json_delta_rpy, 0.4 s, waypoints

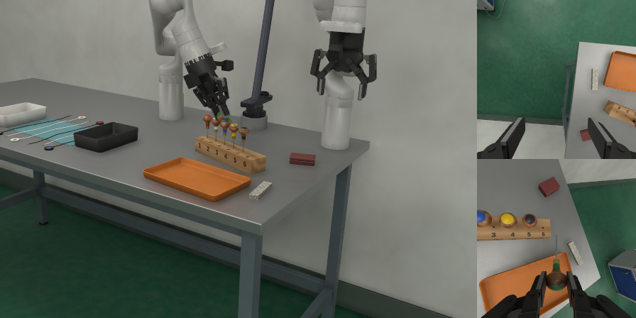R 522 131 190, -8 43 -90, 42 83 36, 30. L 543 457 282, 0 0 -100, 0 -100 0, 85. Camera 1684 749 512, -85 -41 -33, -44 90 4

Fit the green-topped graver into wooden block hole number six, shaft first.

{"right": {"position": {"x": -35.5, "y": 20.4, "z": 0.7}, "rotation": {"roll": -8.0, "pitch": -17.2, "yaw": 19.4}, "grip": 0.01}, "left": {"position": {"x": 0.0, "y": -0.1, "z": 0.1}}}
